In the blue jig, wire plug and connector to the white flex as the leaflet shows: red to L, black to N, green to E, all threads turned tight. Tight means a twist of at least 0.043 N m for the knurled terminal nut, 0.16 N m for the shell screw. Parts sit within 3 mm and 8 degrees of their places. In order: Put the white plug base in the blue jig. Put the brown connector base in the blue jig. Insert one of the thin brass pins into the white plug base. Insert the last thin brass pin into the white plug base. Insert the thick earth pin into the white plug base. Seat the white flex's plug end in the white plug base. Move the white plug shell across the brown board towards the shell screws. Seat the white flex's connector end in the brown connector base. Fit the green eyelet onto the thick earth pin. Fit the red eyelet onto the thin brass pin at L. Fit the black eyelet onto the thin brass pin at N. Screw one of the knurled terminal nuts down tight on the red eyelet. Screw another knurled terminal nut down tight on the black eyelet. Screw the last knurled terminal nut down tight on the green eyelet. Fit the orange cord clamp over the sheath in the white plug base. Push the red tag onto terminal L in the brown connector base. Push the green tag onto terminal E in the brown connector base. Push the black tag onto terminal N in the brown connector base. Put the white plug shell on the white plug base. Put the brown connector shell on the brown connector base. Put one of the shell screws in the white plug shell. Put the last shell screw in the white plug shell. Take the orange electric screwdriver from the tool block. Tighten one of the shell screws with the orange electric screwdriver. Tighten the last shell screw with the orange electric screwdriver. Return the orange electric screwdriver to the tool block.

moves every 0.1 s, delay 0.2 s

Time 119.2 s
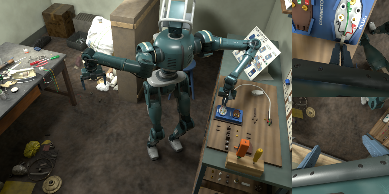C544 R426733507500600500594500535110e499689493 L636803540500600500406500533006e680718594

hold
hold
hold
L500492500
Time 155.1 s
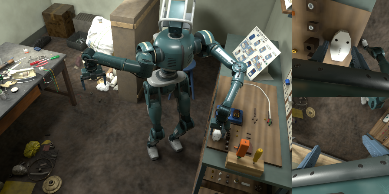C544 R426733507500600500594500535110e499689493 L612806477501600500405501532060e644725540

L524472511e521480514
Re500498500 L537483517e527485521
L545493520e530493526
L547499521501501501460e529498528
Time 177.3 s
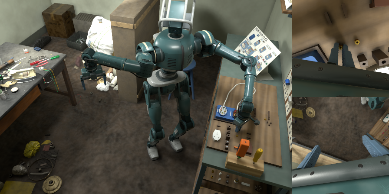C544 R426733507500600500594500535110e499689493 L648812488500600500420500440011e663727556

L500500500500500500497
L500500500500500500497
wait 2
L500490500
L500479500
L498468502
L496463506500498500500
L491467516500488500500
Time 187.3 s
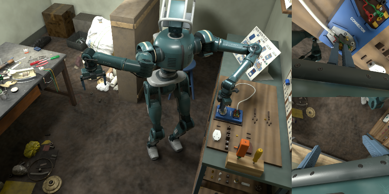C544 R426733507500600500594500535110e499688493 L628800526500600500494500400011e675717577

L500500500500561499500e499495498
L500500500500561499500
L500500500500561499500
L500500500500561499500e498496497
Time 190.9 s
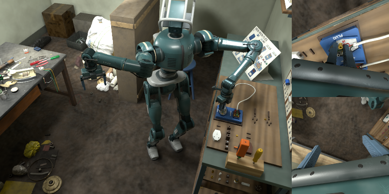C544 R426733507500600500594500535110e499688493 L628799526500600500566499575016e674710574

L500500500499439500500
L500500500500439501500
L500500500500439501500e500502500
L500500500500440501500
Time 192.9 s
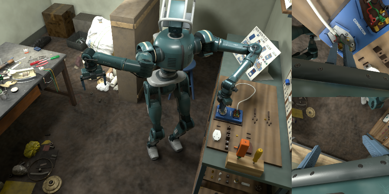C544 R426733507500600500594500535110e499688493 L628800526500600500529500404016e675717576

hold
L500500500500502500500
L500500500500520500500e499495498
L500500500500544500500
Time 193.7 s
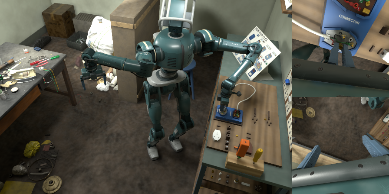C544 R426733507500600500594500535110e499688493 L628800526500600500456500410011e675716576

L500500500500561499500
L500500500500561500500
L500500500501561500500e498495497
L500500499500561499500
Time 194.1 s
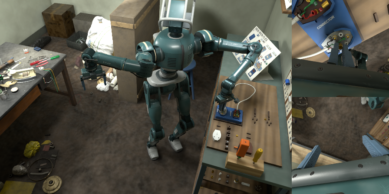C544 R426733507500600500594500535110e499688493 L628800526500600500403500478011e675714576

L500500499500561499500
L500500500500561499500
L500500500500561499500e498495497
L500500500500561500500
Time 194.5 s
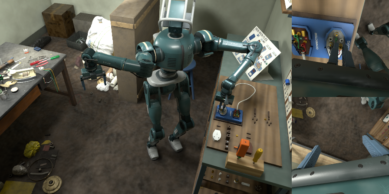C544 R426733507500600500594500535110e499688493 L628800526501600500421500562011e674713575

L500500499500561500500
L500500499500561499500
L499500500500562499500e498496497
L499500500500561499500
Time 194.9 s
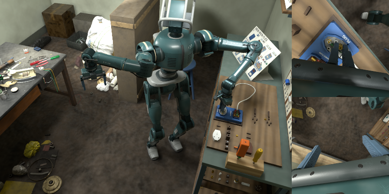C544 R426733507500600500594500535110e499688493 L628800526500600500498500600011e674712574

L500500500500561500500
L500500500500561500500e498497498
L500500500500561500500
L500500500500562499500e501505502
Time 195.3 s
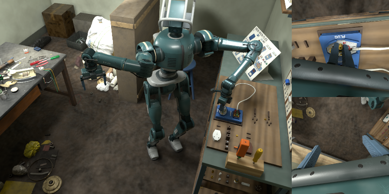C544 R426733507500600500594500535110e499688493 L628800526500600500583500555011e674710574

L500500500500561499500
L500500500500559499500
L500500500500541499500
hold
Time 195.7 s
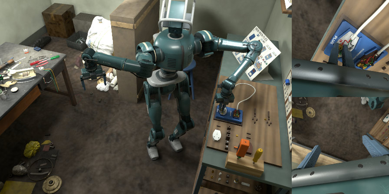C544 R426733507500600500594500535110e499689493 L628800526500600500598500482011e674711575

L500500500500504500500
hold
hold
L500500500500499500510
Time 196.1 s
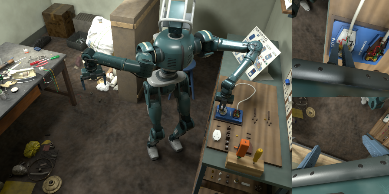C544 R426733507500600500594500535110e499689493 L628800526500600500594500466011e674711575

L500500500500499500505
L500500500500499500500
L500499500500483500500
L500497500500459500500
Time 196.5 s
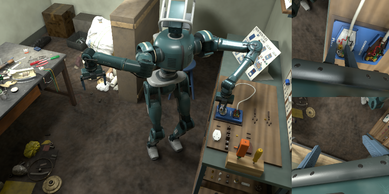C544 R426733507500600500594500535110e499689493 L628800526500600500594500467016e674711575

L500497500500443501500e501500502
L500498500500439501500
L500500500500439501500
L500500500500439501500
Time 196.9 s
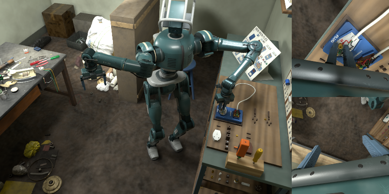C544 R426733507500600500594500535110e499689493 L628799526500600500588500548016e674712575

L500500500499440500500e501501501
L500500500499439500500
L500500500500439501500
L500500500500439501500e500502500
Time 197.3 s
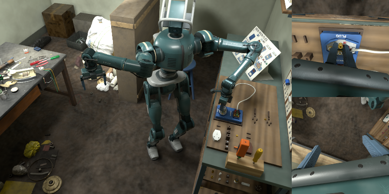C544 R426733507500600500594500535110e499688493 L628799526501600500529500596016e675713575

L500500500500439501500
L500500500499440501500
L500500500499439500500e501504502
L500500500500440500500
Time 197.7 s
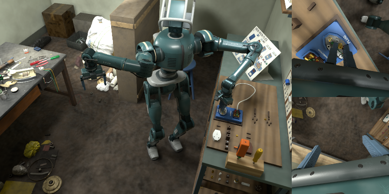C544 R426733507500600500594500535110e499688493 L628799526500600500444500583016e675715576

L500500499500440501500e501501501
L500500500500439501500
L500500500500439501500
L500501500500439500500e501502501
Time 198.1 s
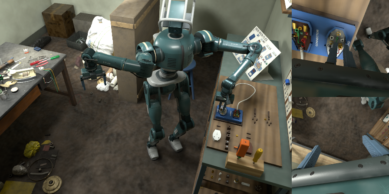C544 R426733507500600500594500535110e499688493 L628799525500600500400500509016e675716576

L500500500499439500500
L500500500499439500500
L500501500500439501500e501504502
L500503500500440501500
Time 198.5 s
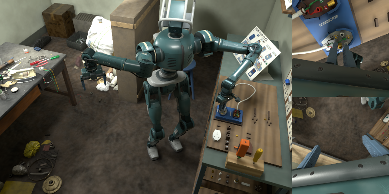C544 R426733507500600500594500535110e499689493 L628799526501600500431500428016e675718577

L500503500500439501500
L500502500500439501500e500503501
L500500500500457500500
L500500500500481500492
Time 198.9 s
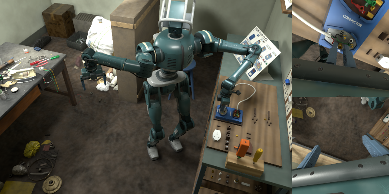C544 R426733507500600500594500535110e499689493 L628800526500600500512500401016e676719578

hold
L500500500
hold
hold
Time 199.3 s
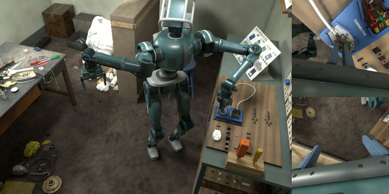C544 R426733507500600500594500535110e499688493 L628800526500600500528500404011e676719577

L500500500500500500497
L500500500500500500497
L500500500500500500504
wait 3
L500500500500524500500
L500500500500549499500
Re501500500 L500500500500560499500e499495498
L500500500500561499500
L500500500500561499500
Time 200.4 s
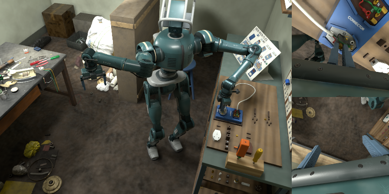C544 R426733507500600500594500535110e499688493 L628800526500600500473500404011e675719577

L500500500500558500500e500495500
L500500500500545500500
L500500500500529500500
L500500500500521499500
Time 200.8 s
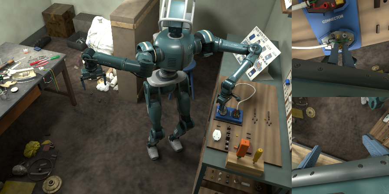C544 R426733507500600500594500535110e499688493 L628800526500600500415500447011e675717577

L500500500500520500500
L500500500500520500500
L500500499500520500500
L500500499500520500500
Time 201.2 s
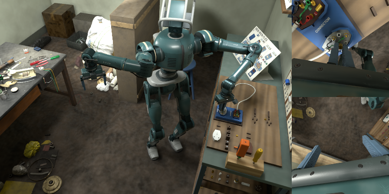C544 R426733507500600500594500535110e499688493 L628800526500600500403500478011e675717577

L500500500500520500500
L500500500499520500500e499495499
L500500500499520500500
L500500500500520499500
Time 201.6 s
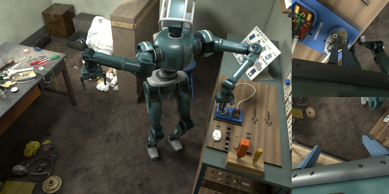C544 R426733507500600500594500535110e499688493 L628800526500600501400500507011e675716576

L500500500500523499500
L500500500500536500500
L500500500500548500500
L500500500500542499500
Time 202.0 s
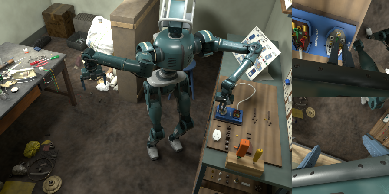C544 R426733507500600500594500535110e499688493 L628800526500600500412500548011e675715576

L500500500500530499500
L500500500500486501500
hold
hold
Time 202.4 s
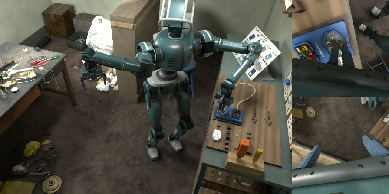C544 R426733507500600500594500535110e499688493 L628800526500600500439500579011e675716576

hold
hold
L500500500500521499500e499497498
L500500501500542499500
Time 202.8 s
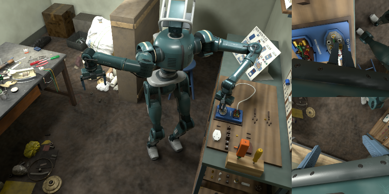C544 R426733507500600500594500535110e499688493 L628800526500600500426500567011e675716577

L500500501500551499500
L500500500501551499500e500495499
L500500500501551499500
L500500500500551499500
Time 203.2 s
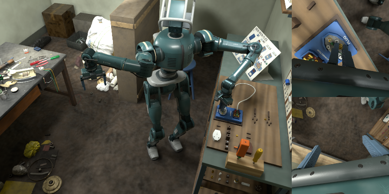C544 R426733507500600500594500535110e499688493 L628800526500600500480500598011e675715576

L500500500500552499500e499494498
L501500500500552499500
L500500500501551500500
L500500500501551500500
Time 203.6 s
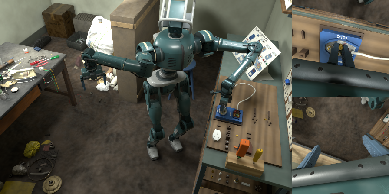C544 R426733507500600500594500535110e499688493 L628800526501600500560500580011e674713575

L500500500500552499500
L500500500500548499500e498496497
L500500500500531500500
hold
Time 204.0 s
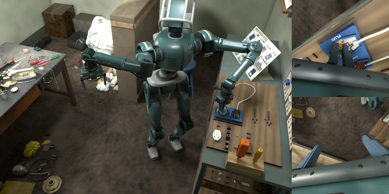C544 R426733507500600500594500535110e499688493 L628800526500600500596500528011e674712575

L500500500500502500500
hold
L500500500500500500510
L500500500500500500505
hold
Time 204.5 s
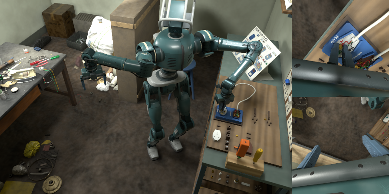C544 R426733507500600500594500535110e499688493 L628800526500600500598500519011e674712575

hold
hold
hold
L500489499
L501479496500497500505
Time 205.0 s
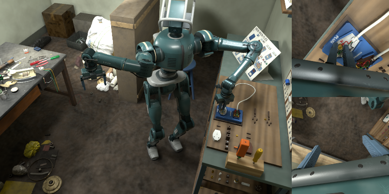C544 R426733507500600500594500535110e499688493 L628800526500600500598500519016e674712575

L505482486500480500500
L509492475500462500500
L511498469500452501500e493499485
L512500466500450501500e491499482
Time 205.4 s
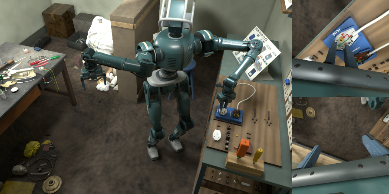C544 R426733507500600500594500535110e499688493 L630794520501600500589500545021e673710574

L512500466500450500500
L511500466500450500500
L511500466499450500500
L512500467499450500500
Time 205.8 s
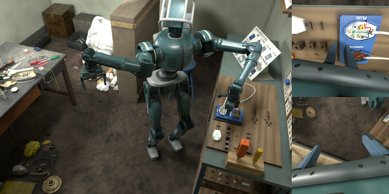C544 R426733507500600500594500535110e499689493 L635794506500600501536499593021e669710566

L512499467499450500500e487501481
L512500467499450501500e485501479
L512500466499450500500
L512501467500451500500
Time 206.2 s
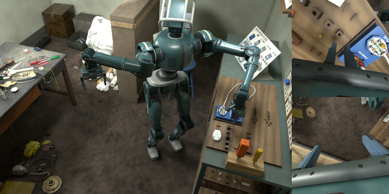C544 R426733507500600500594500535110e499688493 L640794491500600500463500593021e664711557

L510507472500458500500
L507514479499468500500
L504519488499482500500
L502520496
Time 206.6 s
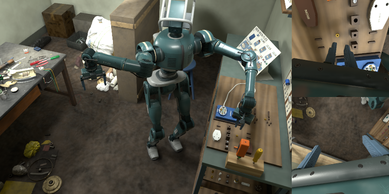C544 R426733507500600500594500535110e499688493 L644797480500600501416500555021e656716549

L500518500
L500514501
L500507500
hold
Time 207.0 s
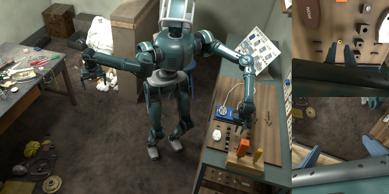C544 R426733507500600500594500535110e499688493 L645805479500600500414500550021e655720547

hold
L501505500
L502510499
L501513499
L500511499
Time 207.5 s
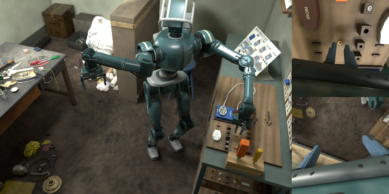C544 R426733507500600500594500535110e499688493 L645806479500600500414500551021e654722547

L500510500
L500508500
L500505500
hold
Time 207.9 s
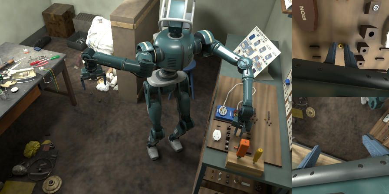C544 R426733507500600500594500535110e499688493 L645811478500600500414500551021e653725546

L500500500
L500500500500500500487
hold
hold
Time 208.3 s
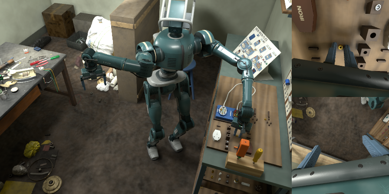C544 R426733507500600500594500535110e499688493 L645812478500600500414500551018e653725546

hold
hold
hold
L500489500
L500477501
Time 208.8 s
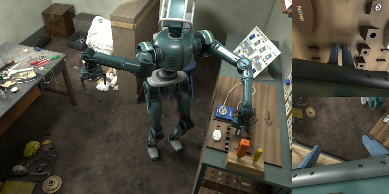C544 R426733507500600500594500535110e499688493 L645812478500600500414500551011e653725546

L499465503
L498461508500497500500
L496468514500482500500e512473513
L495480521500465501500e513477515
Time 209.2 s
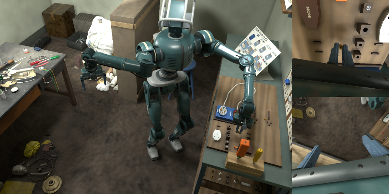C544 R426733507500600500594500535110e499688493 L645799480501600500413501549011e657717549

L493491528501455501500e514482518
L492497532500451501500e514484519
L492500534500450501500
L492500534500450501500
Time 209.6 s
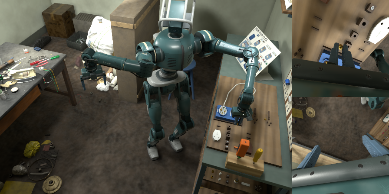C544 R426733507500600500594500535110e499688493 L642794491500600500400500492011e663708557

L491500534501449501500e514496521
L491500534501449501500e514499522
L492501535500450501500e513500522
L492500535500450500500e514505524
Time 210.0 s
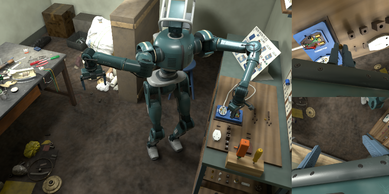C544 R426733507500600500594500535110e499688493 L638793505500600500431500427011e669706566

L492500534500451500500
L493501531500455501500
L494504523501466501500
L496508515501478501500
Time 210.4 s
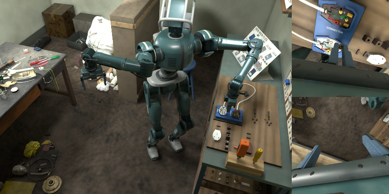C544 R426733507500600500594500535110e499688493 L634794521500600499501499400011e674707576

L498511507501489500500
L500511502
L500507500
hold
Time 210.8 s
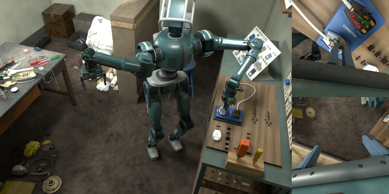C544 R426733507500600500594500535110e499688493 L634797524500600501515501401011e675709577

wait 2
L500502499
L501504499500499500500
L501505500
L500504501
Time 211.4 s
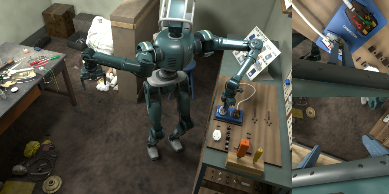C544 R426733507500600500594500535110e499688493 L634799523500600501515501401011e674709576

hold
L500502501
hold
hold
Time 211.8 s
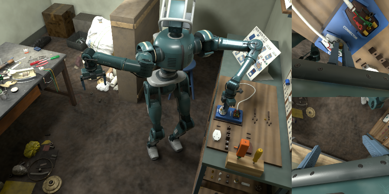C544 R426733507500600500594500535110e499688493 L634800524500600501516500401011e674710576

L500500500500524500500
L500500500500548500500
L500499500500558500500
L500499500500558499500
